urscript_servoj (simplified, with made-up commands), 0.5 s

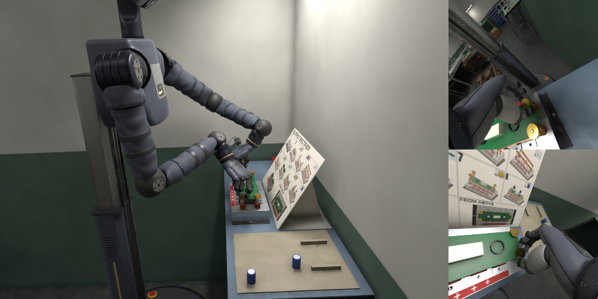R joints 5 1 -49 101 -33 -101 83, 397 -33 956, 0 1 -100, 76 -65 -1, 17, tips 14 30 124, 25 62 126, 6 62 125, -10 43 56, -22 42 51. L joints 46 33 -73 82 85 -100 -127, 391 183 957, 0 0 -100, 99 11 0, 18, tips 15 -30 124, 23 -62 125, 7 -64 125, -10 -43 56, -22 -42 51. Torso joints 924. Base. Camera 369 -1039 1475, -3 95 -32, 100 2 -4
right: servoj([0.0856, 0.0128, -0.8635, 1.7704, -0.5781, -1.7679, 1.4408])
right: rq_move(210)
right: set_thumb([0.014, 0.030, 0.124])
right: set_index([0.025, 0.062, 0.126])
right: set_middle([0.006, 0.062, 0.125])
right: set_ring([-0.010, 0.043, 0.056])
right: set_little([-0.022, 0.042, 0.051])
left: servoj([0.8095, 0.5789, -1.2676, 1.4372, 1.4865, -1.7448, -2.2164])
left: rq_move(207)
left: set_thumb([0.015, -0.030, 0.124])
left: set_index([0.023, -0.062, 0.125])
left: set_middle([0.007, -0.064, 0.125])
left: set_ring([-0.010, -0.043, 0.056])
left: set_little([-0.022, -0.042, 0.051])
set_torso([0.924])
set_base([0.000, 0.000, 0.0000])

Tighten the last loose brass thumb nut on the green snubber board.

right: servoj([0.0869, -0.0098, -0.8622, 1.7520, -0.6007, -1.7929, 1.4619])
right: rq_move(251)
right: set_thumb([0.018, 0.043, 0.120])
right: set_index([0.023, 0.054, 0.123])
right: set_middle([0.006, 0.056, 0.123])
left: servoj([0.8095, 0.5808, -1.2661, 1.4387, 1.4868, -1.7450, -2.2123])
left: rq_move(247)
left: set_thumb([0.014, -0.040, 0.121])
left: set_index([0.023, -0.059, 0.124])
left: set_middle([0.007, -0.058, 0.123])
left: set_little([-0.021, -0.041, 0.051])
set_base([0.000, 0.000, 0.0001])
